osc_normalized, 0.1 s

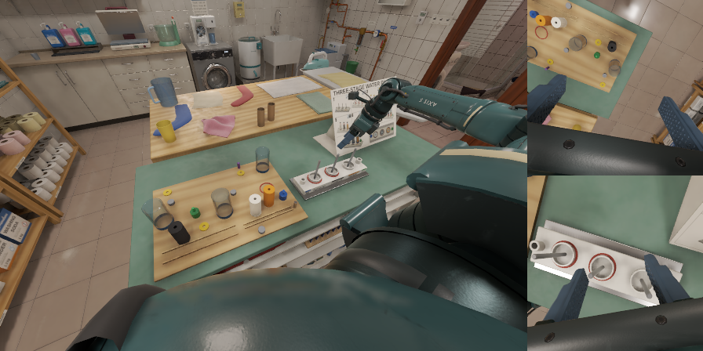R 387 -614 173, 34 13 -93, 35 -94 0, 67. L 416 28 569, 0 0 -100, 0 100 0, 110. Base. Head -34 46. Camera 96 -46 562, 57 -39 -72, -57 -82 0

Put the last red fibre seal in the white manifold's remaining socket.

[0.033, 0.045, -0.013, 0.000, 0.000, 0.070, -0.33, 0.000, 0.000, 0.000, 0.000, 0.000, 0.000, -1.00, 0.000, 0.000, 0.000, 0.000, 0.000]
